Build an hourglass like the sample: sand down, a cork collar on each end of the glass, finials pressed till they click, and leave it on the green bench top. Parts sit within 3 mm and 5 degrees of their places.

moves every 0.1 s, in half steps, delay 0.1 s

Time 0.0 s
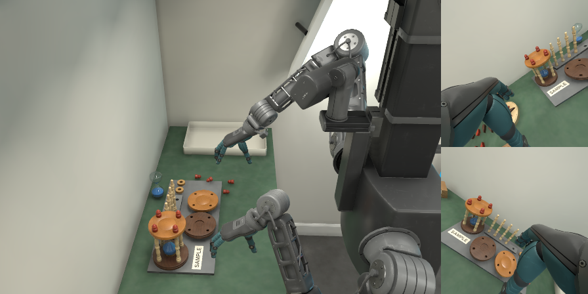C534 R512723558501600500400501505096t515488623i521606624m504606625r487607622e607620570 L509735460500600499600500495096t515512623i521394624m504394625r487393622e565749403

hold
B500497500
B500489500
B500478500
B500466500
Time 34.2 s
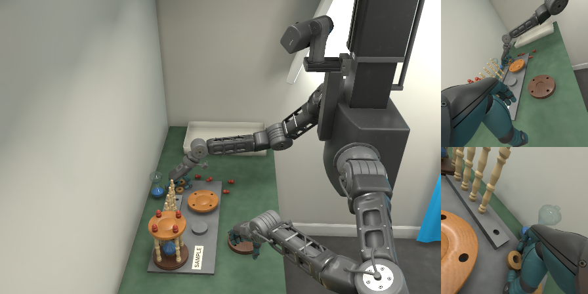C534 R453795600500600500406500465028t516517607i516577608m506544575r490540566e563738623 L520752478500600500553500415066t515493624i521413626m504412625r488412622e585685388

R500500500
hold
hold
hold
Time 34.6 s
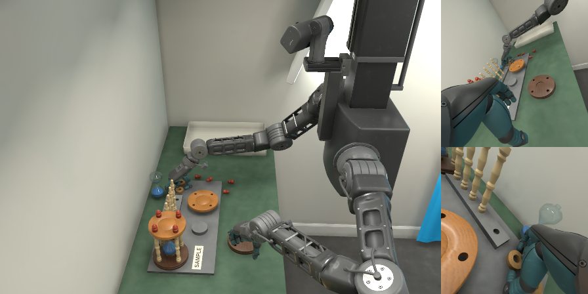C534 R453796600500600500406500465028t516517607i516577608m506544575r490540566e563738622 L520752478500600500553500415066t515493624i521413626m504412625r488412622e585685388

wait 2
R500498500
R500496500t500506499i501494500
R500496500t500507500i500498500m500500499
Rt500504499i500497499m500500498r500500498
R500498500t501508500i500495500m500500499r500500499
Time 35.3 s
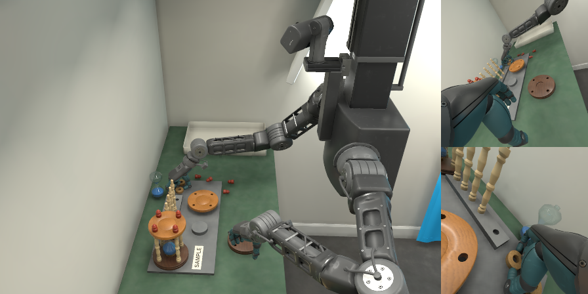C534 R453795600500600500406500465022t516522607i517573608m506544574r490540566e563738623 L520752478500600500553500415066t515493624i521413626m504412625r488412622e585685388

Rt501506500i501495500r500499500
Rt500501500i500498500m500500501r500500501
Rt499496499
Rt500499499i501496498m500500498r500501498
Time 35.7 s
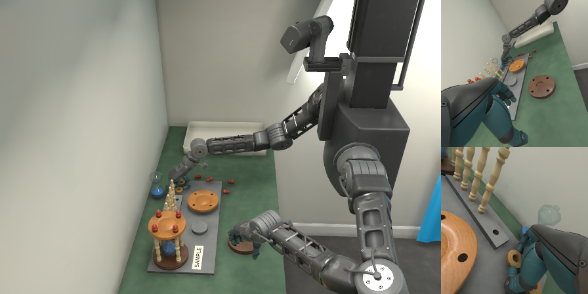C534 R453795600500600500406500465019t516523607i517571608m506544574r490540566e563738623 L520752478500600500553500415066t515493624i521413626m504412625r488412622e585685388

Rt500503499i501495498m500500497r500500497
Rm500500497r500500497
Rt501507498i501494499m500500497r500500497
R500496500m500500497r500500497
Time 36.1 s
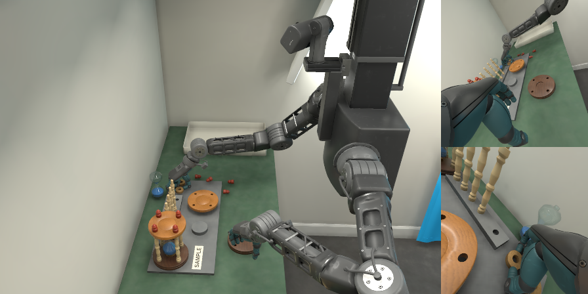C534 R453795600500600500406500465019t516523606i517569607m506544571r490540563e563738623 L520752478500600500553500415066t515493624i521413626m504412625r488412622e585685388

R504474497m500500497r500500497
R511454488m500500497r500500497
R536456460500498500500m500500497r500501497
R563468432501496498500m500500497
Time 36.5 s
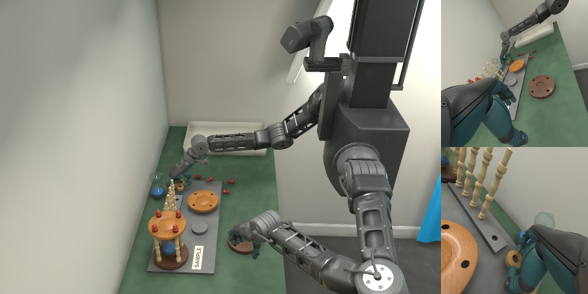C534 R456787596500600500407500464018t517524606i517570607m506544567r490541559e566739624 L520752479500600500553500415066t515493624i521413626m504412625r488412622e585685388

R581478412501494498500
R586480404500494500500m500501497r500501498
R588482400500494500500
R590484401498492499500
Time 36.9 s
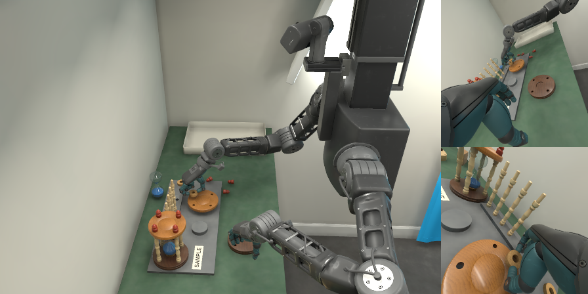C534 R472783579500600501408500461018t517524606i517570608m506544564r490542557e575743624 L520752478500600500553500415066t515493624i521413626m504412625r488412622e585685388

R590490401498492499500
R590498401500494500500
R588506400500494500500
R587512402499492497500
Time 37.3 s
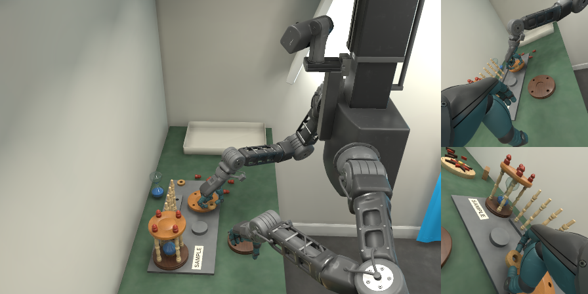C534 R494782554499600500410500456018t517524606i517570608m506545563r490542556e587750618 L520752478500600500553500415066t515493624i521413626m504412625r488412622e585685388

R587516402499492497500
R586518404500494500500
R582518411500494500500
R572518421500494500500
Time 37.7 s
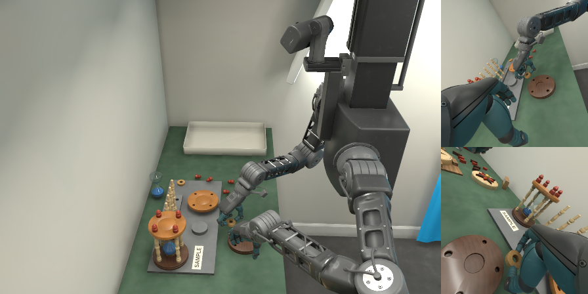C534 R513785533500600500413500451018t517524606i517570608m506545563r490542556e596754609 L520752478500600500553500415066t515493624i521413626m504412625r488412622e585685388

R546526446
R526530469498498499500
R511522488
R503508499500500500500
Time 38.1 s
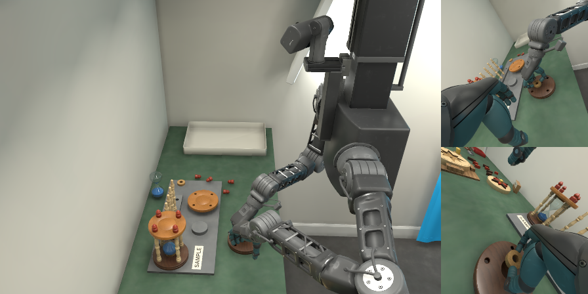C534 R521790525500600500414500450018t517524606i517570608m506545563r490542556e600755605 L520752478500600500553500415066t515493624i521413626m504412625r488412622e585685388

hold
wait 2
R501502503
R502506505
R504508509
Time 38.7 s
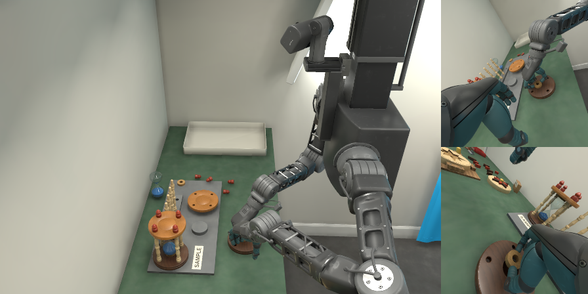C534 R521791525500600500414500450018t517524606i517570608m506545563r490542556e601755605 L520752478500600500553500415066t515493624i521413626m504412625r488412622e585685388

R504508509
R502506508
R502506505
R503508504
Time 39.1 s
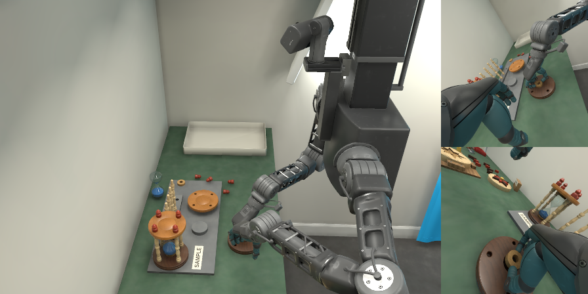C534 R521792527500600500414500450018t517524606i517570608m506545563r490542556e602754607 L520752478500600500553500415066t515493624i521413626m504412625r488412622e585685388

R502508501
R500508500
R500508500
R500508500
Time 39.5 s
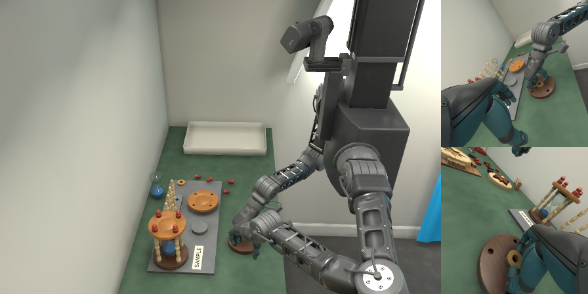C534 R522794527500600500414500450018t517524606i517570608m506545563r490542556e602754607 L520752478500600500553500415066t515493624i521413626m504412625r488412622e585685388

R500508500
R500500500
hold
hold
hold
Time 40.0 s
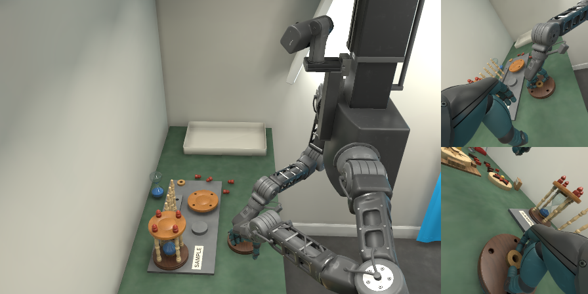C534 R522794527500600500414500450018t517524606i517570607m506545563r490542556e602754607 L520752478500600500553500415066t515493624i521413626m504412625r488412622e585685388

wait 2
Rt500503499i500496499
R500498500t500499500i500499500
Rt500498500i500502500
R500496500t500495501i500504500
R500482500t498495500i499506500m500499503r500499502
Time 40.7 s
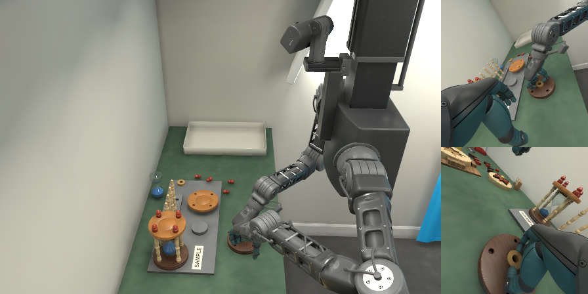C534 R522794527500600500414500450021t517522607i517571608m506545563r490542556e602754607 L520752478500600500553500415066t515493624i521413626m504412625r488412622e585685388

R500468500t499496500m500500506r500499505
R500464500m500500506r500499505
R500468500m500500506r500499506
R500480500m500499505r500499505
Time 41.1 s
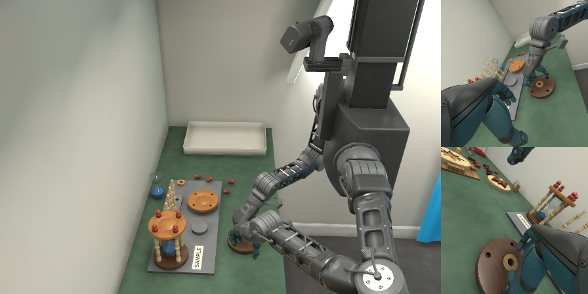C534 R522788527500600500414500450028t516517607i516576608m506544568r490541560e601754607 L520752478500600500553500415066t515493624i521413626m504412625r488412622e585685388

Rm500499504r500499504
Rm500500503
Rr500500501
hold
Rt500499504i500503506m500500505r500500501
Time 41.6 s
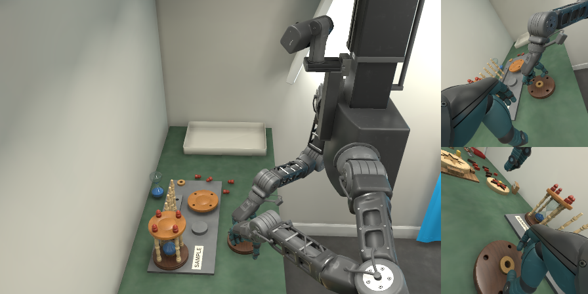C534 R522786527500600500414500450028t516517607i516576608m506544574r490540566e601754607 L520752478500600500553500415066t515493624i521413626m504412625r488412622e585685388

Rt501492512i500512514m499502520r500498513
Rt500481517i502522516m498522542r498511539
Rt497474512i504524510m498554545r497547554
Rt498479504i505515502m499553529r497564541
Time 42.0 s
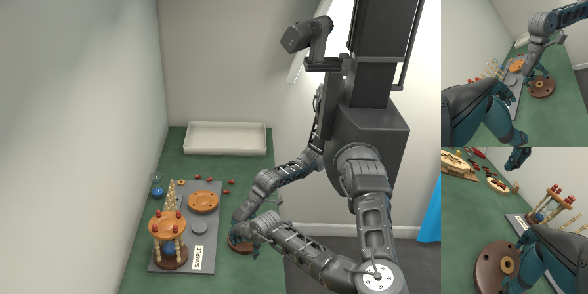C534 R522786527500600500414500450055t517504622i517595624m505553607r489542593e601754607 L520752478500600500553500415066t515493624i521413626m504412625r488412622e585685388

Rt499490500i503507500m500541509r499549517
Rt500496499m500519500r501527500
Rr500512498
R498498503t500506501i500492501m500494499r500497499
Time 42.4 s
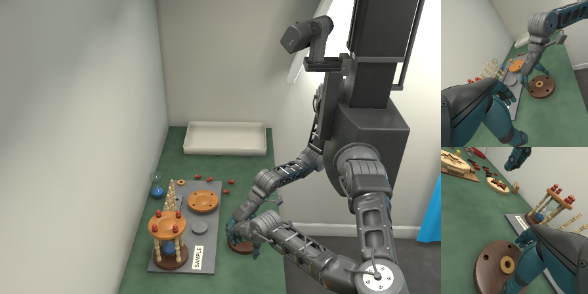C534 R522786527500600500414500450096t515489623i521606624m504605626r488602623e601754607 L520752478500600500553500415066t515493624i521413626m504412625r488412622e585685388

R487494516502496501500t500511501i500483501m500489499r500490499
R471488532502494501500t500515501m500489500r500489500
R451480551502492501500t500512500i500494500m500489500r500490500
R436474565503488504500t500504500i500497500m500495500r500495500
